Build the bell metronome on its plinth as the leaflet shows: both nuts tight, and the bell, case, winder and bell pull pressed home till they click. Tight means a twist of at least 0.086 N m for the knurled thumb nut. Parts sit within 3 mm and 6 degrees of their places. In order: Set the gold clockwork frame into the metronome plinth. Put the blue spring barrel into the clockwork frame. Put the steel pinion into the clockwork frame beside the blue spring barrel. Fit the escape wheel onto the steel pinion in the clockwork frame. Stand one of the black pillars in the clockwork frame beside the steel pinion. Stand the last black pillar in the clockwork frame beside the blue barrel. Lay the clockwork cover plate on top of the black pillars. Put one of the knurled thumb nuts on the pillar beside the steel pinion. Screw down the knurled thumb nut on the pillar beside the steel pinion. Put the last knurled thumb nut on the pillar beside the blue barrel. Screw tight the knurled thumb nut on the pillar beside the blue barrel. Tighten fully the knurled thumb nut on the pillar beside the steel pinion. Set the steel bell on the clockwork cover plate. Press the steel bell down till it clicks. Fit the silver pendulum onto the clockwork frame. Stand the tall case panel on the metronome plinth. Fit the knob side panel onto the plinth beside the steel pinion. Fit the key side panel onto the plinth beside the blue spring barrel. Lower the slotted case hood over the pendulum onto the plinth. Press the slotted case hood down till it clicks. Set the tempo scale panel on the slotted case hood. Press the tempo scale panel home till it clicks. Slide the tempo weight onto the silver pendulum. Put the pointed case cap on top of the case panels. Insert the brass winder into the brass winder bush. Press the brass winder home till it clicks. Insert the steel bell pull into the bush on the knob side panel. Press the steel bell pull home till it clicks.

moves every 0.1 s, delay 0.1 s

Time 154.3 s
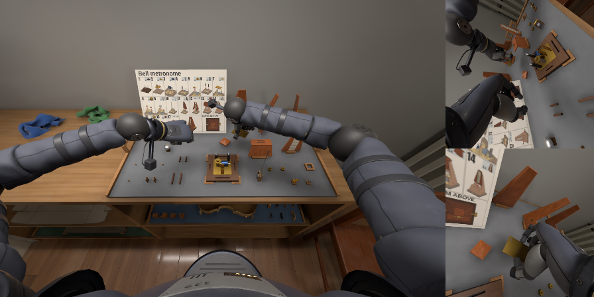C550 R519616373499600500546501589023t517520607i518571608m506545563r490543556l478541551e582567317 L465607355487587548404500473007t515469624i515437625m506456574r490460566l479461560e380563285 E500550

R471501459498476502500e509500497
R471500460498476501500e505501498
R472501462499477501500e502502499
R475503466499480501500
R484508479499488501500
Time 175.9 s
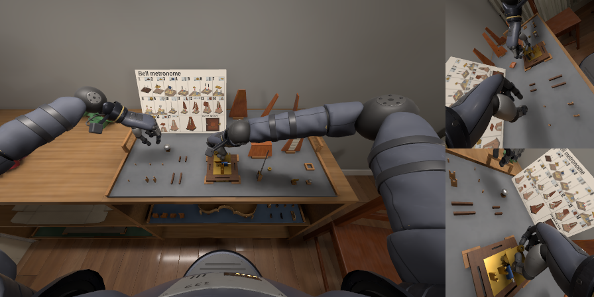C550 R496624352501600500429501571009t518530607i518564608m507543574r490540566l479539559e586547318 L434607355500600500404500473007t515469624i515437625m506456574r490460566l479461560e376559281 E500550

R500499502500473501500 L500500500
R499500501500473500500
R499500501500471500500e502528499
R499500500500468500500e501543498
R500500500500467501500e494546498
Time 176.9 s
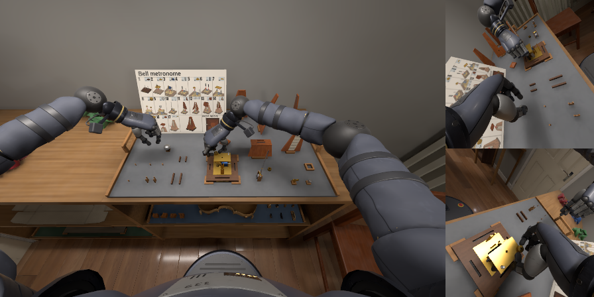C550 R495623353500600500413500450009t518530607i518564608m507543574r490540566l479539559e574565319 L434607355500600500404500473007t515469624i515437625m506456574r490460566l479461560e376559281 E500550

R499499498500458499500t500502500i500498500
R500499499501479499500t500505498i501496498m500500498r500500498l500501498
R500500500501507499500t500509496i501493496m500500497r500500497l501500497e508497501
R501501501501531498500i501493496l501500497
R501500501501546499500t500510495i501493497m500500497r500500497l501501497
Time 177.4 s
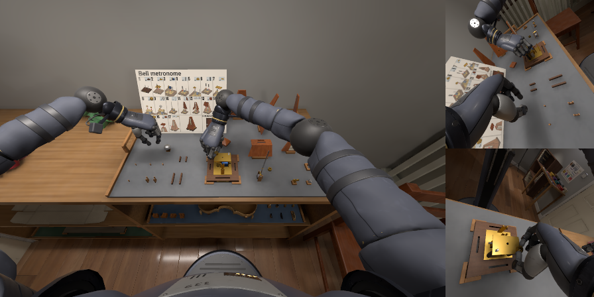C550 R495623352499600499447499415004t518533606i519559606m506543572r490540564l479539558e559565321 L435607355500600500404500473007t515469624i515437625m506456574r490460566l479461560e376559281 E500550

R502500501501552499500m500500497r500500497l501501498e557500492
R502500501500553500500t501510495m500500497l500500498
R501500501500549500500m500500497r500501497l500500498e543483491
R501500501501542500500m500500497l500500498
R501500500501537500500e519475497
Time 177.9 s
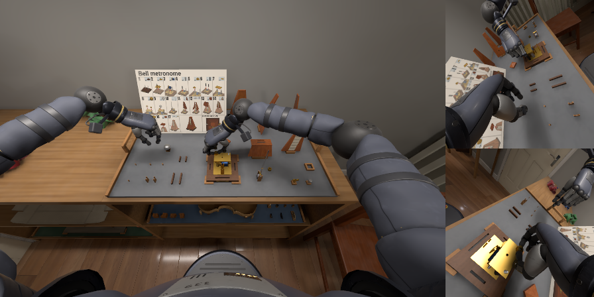C550 R495623353500600499401500487003t517533606i518559606m506543568r490540560l479540554e584562317 L434607355500600500404500473007t515469624i515437625m506456574r490460566l479461560e376559281 E500550

R501500500501534500500m500500497r500501498l500501498
R501500500500532500500e504471501
R501500500500530500500
R501500499500530500500m500501499r500501499l500501499
R501501499500533500500
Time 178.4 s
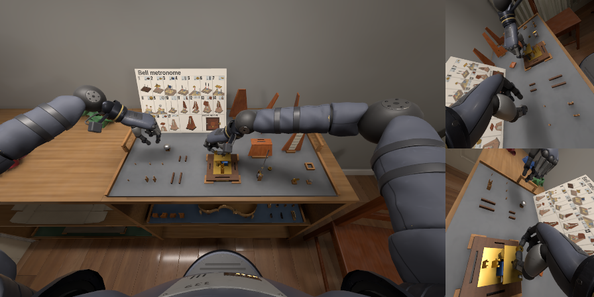C550 R496622353500600500414500551003t518534606i518559606m506543564r490542557l478541552e589548317 L434606355500600500404500473007t515469624i515437625m506456574r490460566l479461560e376558281 E500550

R501501499500538500500
R501500499500543500500
R500500499500549500500
R500500499500553500500e463513509
R500500499500555500500
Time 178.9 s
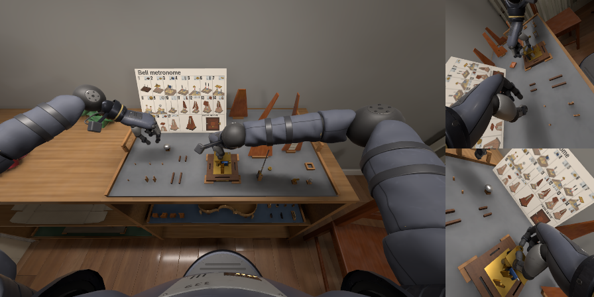C550 R496622352500600500475500597003t518534606i518559607m506544563r490542557l478542551e579555320 L434606355500600500404500473007t515469624i515437625m506456574r490460566l479461560e376558281 E500550

R500500499500555500500e454515506
R500500498499555499500
R499501498499555499500e451513501
R499501498499555499500e451501500
R499500498499554500500t501507497i501494497r500501499e456500498
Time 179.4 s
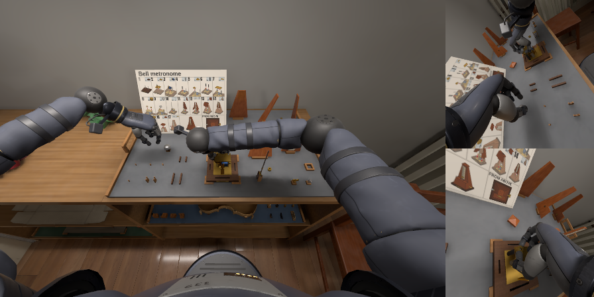C550 R496623352499600501560500580003t517534606i518559607m506544563r490542557l478542551e560563321 L434607355500600500404500473007t515469624i515437625m506456574r490460566l479461560e376559281 E500550

R499500499499547500500t500502499i500498499r500501500
R499500499499536500500t500499500i500501500r500499500e473503496
R499500499499520500500t500497500i500502500r500499500
R500500499499507500500i500503500
hold
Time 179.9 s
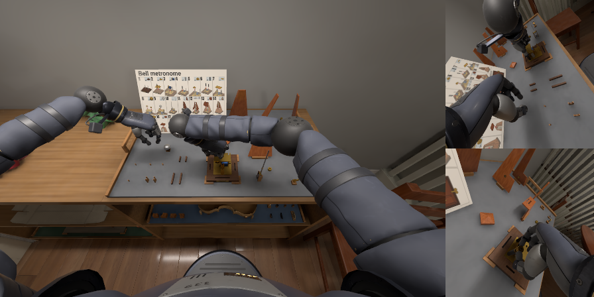C550 R496623352500600501598500520005t517532606i518561607m506544563r490542556l478542551e544563319 L434607355500600500404500473007t515469624i515437625m506456574r490460566l479461560e376559281 E500550

Rm500500501r500500501
R500500499499500500500m500499505r500500503l500499501
Rt501499500i500501501m500500506r500499504l501498505
R500500500500493500500m500500506r500499507l500498504
R501500500500480500500i499501501m500500506
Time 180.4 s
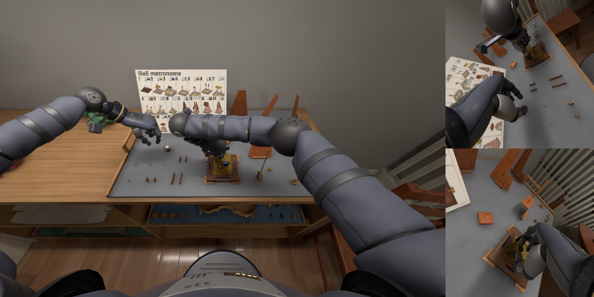C550 R496623352500600500597500522009t517530606i518563607m506544569r490541561l478540555e545563320 L434607355500600500404500473007t515469624i515437625m506456574r490460566l479461560e376559281 E500550

R502500500500466500500r500499504l501498503
R502500501500455500500m500500503l501499503
R501499501500448500500m500500502r500500502
R501499501500446500500
R501500501500446500500l500500501
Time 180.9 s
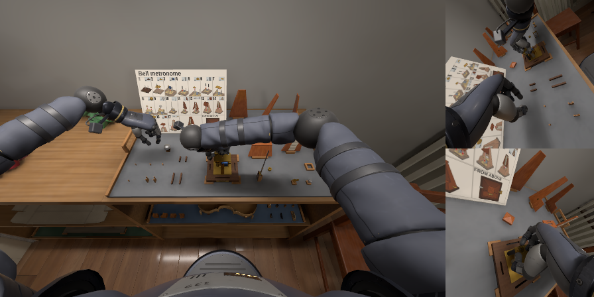C550 R496623352500600500558500581009t518530606i518564608m506543574r491540565l479538558e557558322 L434607355500600500404500473007t515469624i515437625m506456574r490460566l479461560e376559281 E500550

R501500501499446500500l500500501
R500500501499446500500
R500500502500446501500l500501501e544488491
R500500502500448501500
R500499501499452501500e525484493
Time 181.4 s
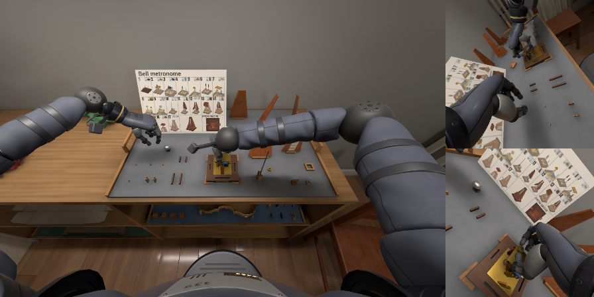C550 R496624352501600500454500589009t518530606i518564608m506543574r490541566l479539559e583551319 L434607355500600500404500473007t515469624i515437625m506456574r490460566l479461560e376559281 E500550

R499500501499457501500
R499499502500464501500
R499499502500470501500
R499499502499473501500
R499499502500473501500
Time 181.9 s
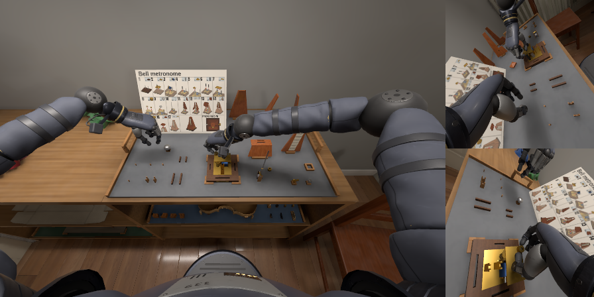C550 R496624353501600500410501543009t518530606i518564608m506543574r490541566l479539559e587544318 L434607355500600500404500473007t515469624i515437625m506456574r490460566l479461560e376559281 E500550

R499500501500471501500e503530499
R500500500500468500500e500545498
R500500500500466500500e494547497
R499500500500461500500
R499502499500454500500t500501500i500499500
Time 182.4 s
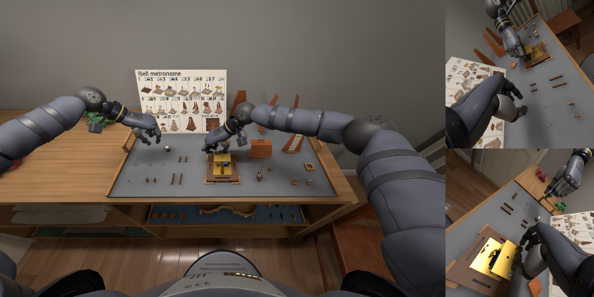C550 R495624353500600500400500492009t518530606i518564608m506543574r490541566l479539559e586560317 L434607355500600500404500473007t515469624i515437625m506456574r490460566l479461560e376559281 E500550

R498499499500448500500t500505500i501495500
R498500499500446500500
R498500499500451500500t500501500i500499499
R499499499500460499500t500502499i500498498m500500499r500500499l500500499
R500499499501482499500t500506496i501495496m500500497r500500497l501500497e476494503
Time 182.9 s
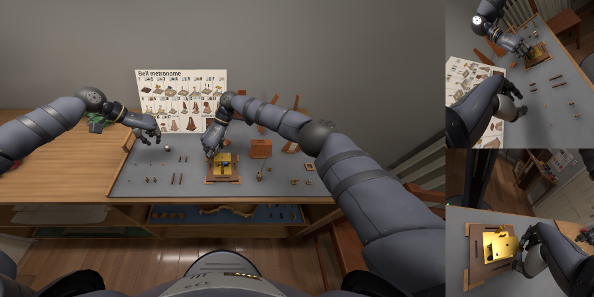C550 R495624352499600499444498417005t518532607i518561608m506543574r490541566l479539559e562566320 L434607355500600500404500473007t515469624i515437625m506456574r490460566l479461560e376559280 E500550

R500500500501509499500t501509495i502492496
R501500501501532499500m500500497r499500497
R502500501501546499500t501510496i501493497m500500497r499500497l500500498e554501495
R502500501500553499500m500500497l500500498
R502500501500554500500i501492497m500500497r500500497l500501498
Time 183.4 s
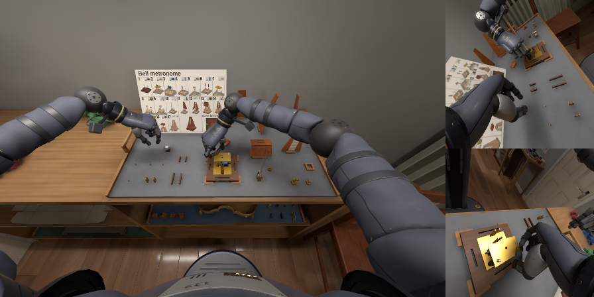C550 R495623353501600500411500454003t518533606i519559606m506543569r490540561l479539555e575565319 L434607355500600500404500473007t515469624i515437625m506456574r490460566l479461560e376559281 E500550

R502500500501549500500m500500497r500501497l501501498e541484492
R502500500501541500500m500500497l501501498e527475496
R501500500500536500500
R501501499500534500500m500500497r500501498l500500498
R501501499501532500500e503473501
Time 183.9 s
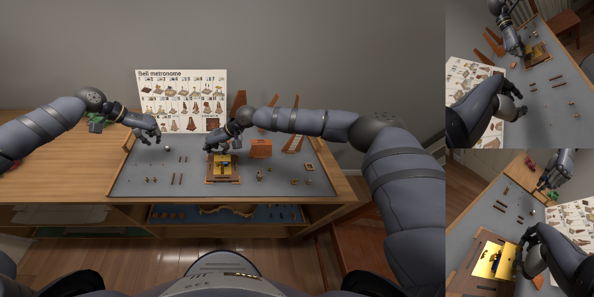C550 R495623353500600499402501522003t518534606i519559607m506543565r490541559l479541553e588557317 L434607355500600500404500473007t515469624i515437625m506456574r490460566l479461560e376559281 E500550

R501501499501530500500
R501501499500529500500m500501499r500501498l500501499
R501501498500533500500
R501501498500538499500e491509503
R500501499501543499500
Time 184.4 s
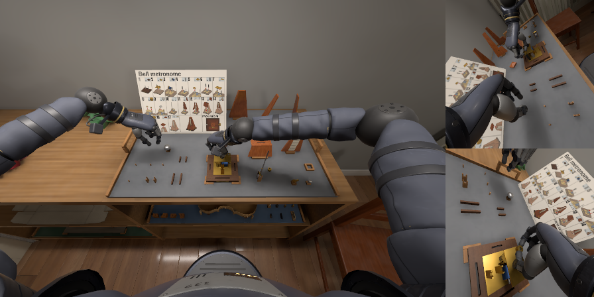C550 R496624353499600499437500578003t518534606i519559607m506544563r490542556l478541551e588552317 L434607355500600500404500473007t515469624i515437625m506456574r490460566l479461560e376559281 E500550

R500500498501549499500e473512508
R500500498501553500500
R499501499500554499500e455513509
R499500499500555499500
R499500499500555499500
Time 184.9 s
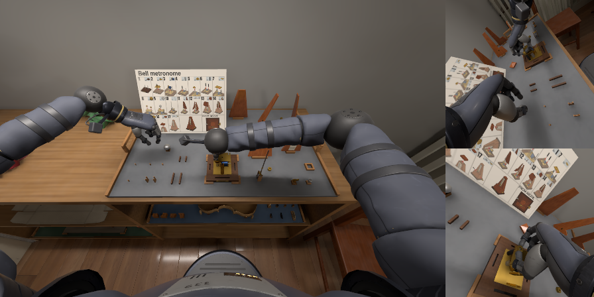C550 R496623352499600500527500596003t518534606i519559607m506544563r490542556l478541551e569559321 L434606355500600500404500473007t515469624i515437625m506456574r490460566l479461560e376558281 E500550

R499500499500555499500e452514500
R498500499500555499500e450498500
R498500499500553499500t501506497i501494497
R498500499500545499500t500502499i500498499e465506495
R499500500499534499500t500499500i500501500e474501496
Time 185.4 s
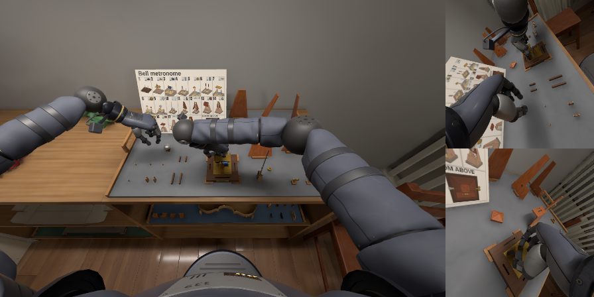C550 R496623352500600501594500534003t518534606i519560607m506544563r490542556l478541551e547564320 L434607355500600500404500473007t515469624i515437625m506456574r490460566l479461560e376559281 E500550

R499500500499518499500t500497500i500502500
R500500500500506500500t500497500i500503500
hold
hold
R500499500i499501500m500499505r500498503l501498502
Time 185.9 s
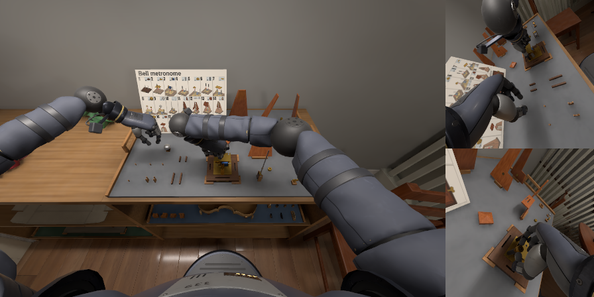C550 R496624352500600500598500518008t518530606i519563607m506544563r490542556l478541551e544563319 L434607355500600500404500473007t515469624i515437625m506456574r490460566l479461560e376559281 E500550

Ri499501501m500499507r500498506l500498505
Rm500499508r500499505l500499504
Rm500500506r500500503l500499503
Rm500500504r500500502l500500502
Rr500500502
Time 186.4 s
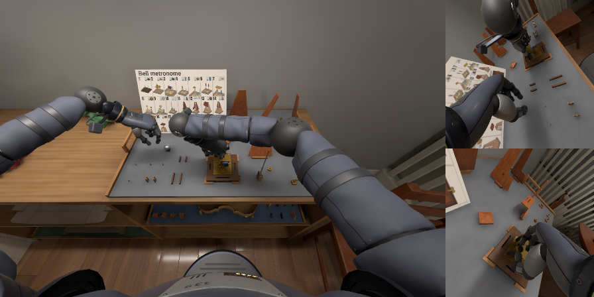C550 R496623352500600500598500518008t518530606i518564608m506543572r490541561l478539555e544563319 L434607355500600500404500473007t515469624i515437625m506456574r490460566l479461560e376559281 E500550

Rm500500502r500500502l501500502
Rr500500502l501500502
R501500500500492500500r500500502
R501500500500479500500r500500502l500500502e512491504
R502499500500464500500
R502499501500453500500
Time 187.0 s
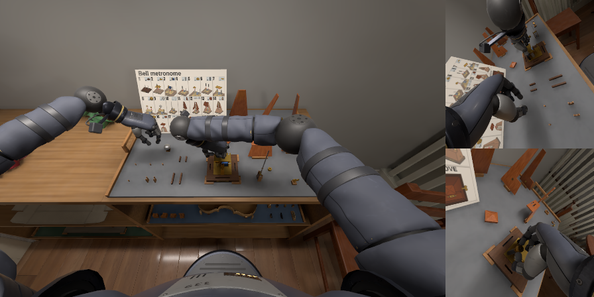C550 R496623352500600500589500546008t518530606i518564608m506543574r490541565l479539559e549560321 L434607355500600500404500473007t515469624i515437625m506456574r490460566l479461560e376559281 E500550

R501500501500448500500
R501500501500446500500e545492501
R501499501500446500500
R501500501500446500500
R500500501500446501500e546487493
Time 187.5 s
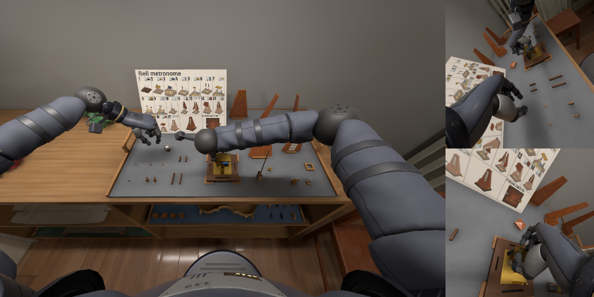C550 R496623352501600500510500600008t518530606i518564608m506543574r490541566l479539559e572555321 L434607355500600500404500473007t515469624i515437625m506456574r490460566l479461560e376559281 E500550

R500500502500446501500
R500499502500449501500e532484492
R500500501499453500500
R499499502499457500500
R499499502499464501500
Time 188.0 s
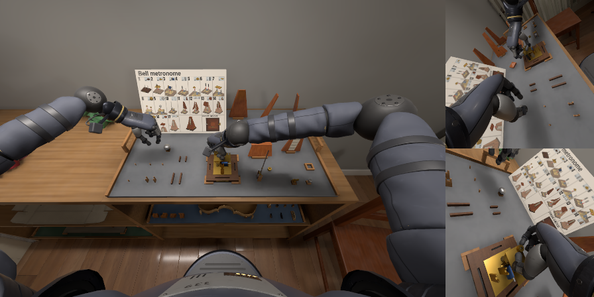C550 R496623352501600500427501568008t518530606i518564608m506543574r490541566l479539559e586546318 L434607355500600500404500473007t515469624i515437625m506456574r490460566l479461560e376559281 E500550

R500499502500471502500
R500499502500473501500
R499500502500473500500
R498500501500470500500e502533499
R499500500500468500500e500545498
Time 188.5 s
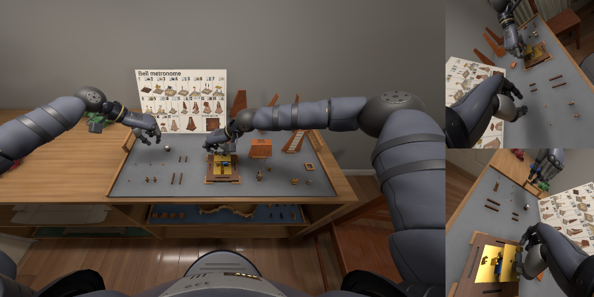C550 R495623353501600500404501528008t518530606i518564608m506543574r490541566l479539559e587546318 L434607355500600500404500473007t515469624i515437625m506456574r490460566l479461560e376559281 E500550

R500500500499466501500e492546498
R499500499500460500500
R499501499500453500500t500502500i500498500
R498500499500448500500t500501500
R498500499500446500500t500504498i500496498m500501498r500500499l500500499
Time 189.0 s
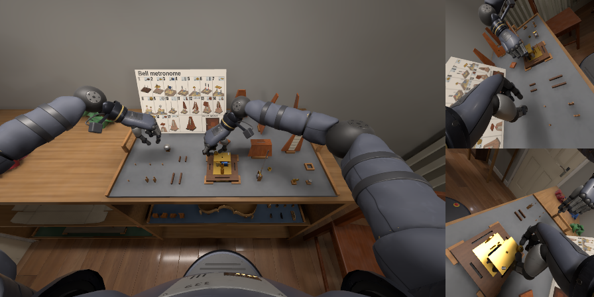C550 R495623353500600500415500447007t518531606i518563608m506543574r490541566l479539559e573565319 L434607355500600500404500473007t515469624i515437625m506456574r490460566l479461560e376558281 E500550

R499500499500452500500t500503500i500497500m500501500r500500501l501500500
R499499499500461499500t500502499i500497499m500500499r500499500e451492502
R500499499501485499500t500505498i501495498m500500498r500500498l500500498
R500499500501512499500t501509495i502492495m500500497l500500497
R501500501501534499500i501493496m500500497r500500497
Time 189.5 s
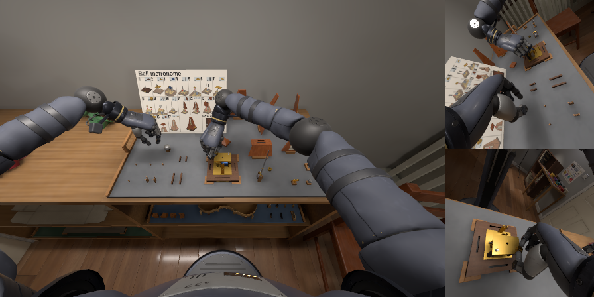C550 R495623352499600499445499416004t518533606i519559607m506544571r490540564l479539557e560565321 L435607355500600500404500473007t515469624i515437625m506456574r490460566l479461560e377559281 E500550

R502500501501547499500t501510496i501492497m500500497r500500497l501501497e553500496
R502500501500553499500m500500497
R502500501500553500500m500500497r500500497l501501498
R502500500501548501500i502491496m500500497r500500497l500500498e539484493
R502500500501541500500
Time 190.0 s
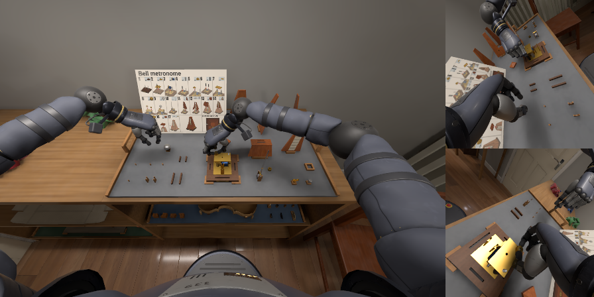C550 R495623353500600499402500482003t518533606i518559607m506544567r490540560l479540554e581564318 L434607355500600500404500473007t515469624i515437625m506456574r490460566l479461560e376559281 E500550

R502501500500536500500t501509496i502492496m500500497r500501497l500500498
R501501500500534500500t501507496i501493496m500500497l500501498e510473499
R501501499501532500500m500501498
R501501499501530500500i500494497m500501498r499501499e500479501
R501501499500529500500i501493497l500501499
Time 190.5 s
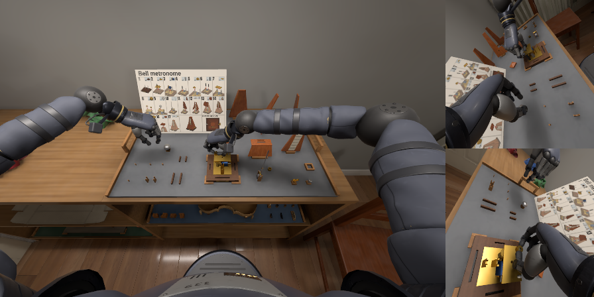C550 R496623353499600500413500549003t518533606i518559607m506544563r490541557l479541551e589550317 L434607355500600500404500473007t515469624i515437625m506456574r490460566l479461560e376559281 E500550

R501501498500533499500r499501499
R501500499500539499500
R501500499501544500500
R500501498501549500500e471513508
R500501498500553499500
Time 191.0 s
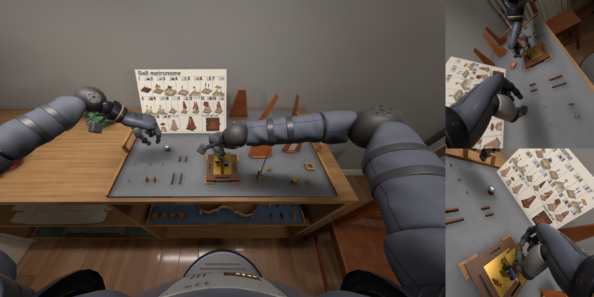C550 R496623353499600500460500592003t518534606i519559607m507545562r490542556l478542551e586554318 L434607355500600500404500473007t515469624i515437625m506456574r490460566l479461560e376558281 E500550

R500500498500555499500
R499500498500555499500e453515506
R499500499500555499500
R499500498500555499500e450510501
R499501499500555499500e451499500
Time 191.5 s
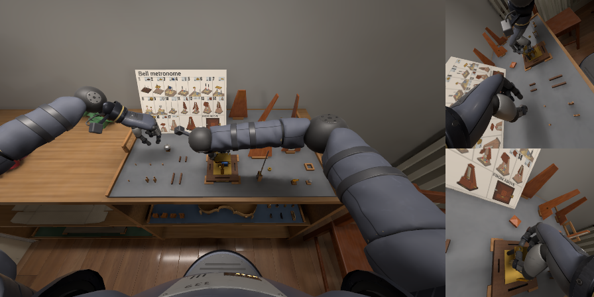C550 R496623352499600500564501577003t518534606i519559607m507545562r490542556l478542551e559563321 L434607355500600500404500473007t515469624i515437625m506456574r490460566l479461560e376559281 E500550

R498500499500552498500t500504498i500496498r500501500
R498500499500544499500t500501500i500499500r500501500e467505495
R499500499500532499500t500499500i500501500r500499500e477500496
R500500500500517499500t500497500i500502500r500499500
Rt500496500i500503500
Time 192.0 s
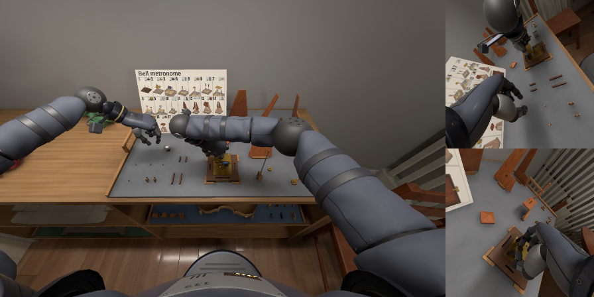C550 R496623351500600501598500520005t518533606i518560608m507545562r490542556l478542551e545563319 L434607355500600500404500473007t515469624i515437625m506456574r490460566l479461560e376559281 E500550

Rt500497500
Rt500499500i500502500m500500502r500500501l500499501
Rm500499506r500498503
Rm500499508r500499506l500499504
R500500500500490501500m500499507r500499504l500499503
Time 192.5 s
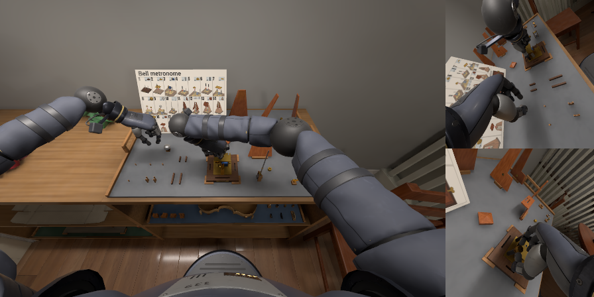C550 R496624352501600500598499518009t518530606i518563608m507544568r490540559l478541552e544563319 L434607355500600500404500473007t515469624i515437625m506456574r490460566l479461560e376559281 E500550

R500500500500477501500m500500506r500500503l501499506
R502499500500463500500r500500502
R502499501500453500500r500500502l501499504
R502500501500448500500i499501500r500500502l500500502
R501500501500446500500m500500501r500500502
